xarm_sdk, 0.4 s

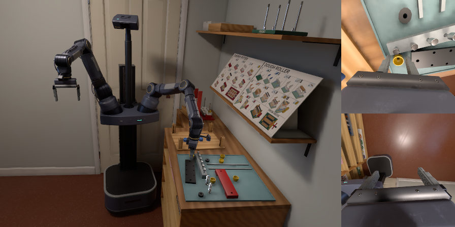R 363 -399 349, 0 0 -100, 0 -100 0, 110. L 616 332 28, 0 0 -100, 85 -53 0, 42. Base. Camera 1682 -182 772, -88 29 -37, 29 96 7
right.set_servo_cartesian([363.5, -399.4, 349.2, -180.0, 0.1, 0.0])
right.set_gripper_position(850)
left.set_servo_cartesian([616.5, 332.0, 28.0, 179.9, 0.1, 57.8])
left.set_gripper_position(327)
base.move(0.0, 0.0, 0.0)

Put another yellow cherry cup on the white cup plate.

right.set_servo_cartesian([363.7, -399.6, 349.0, -180.0, 0.1, 0.0])
left.set_servo_cartesian([616.5, 331.6, 28.2, 179.8, 0.1, 57.7])
left.set_gripper_position(157)
base.move(0.1, 0.0, 0.0)
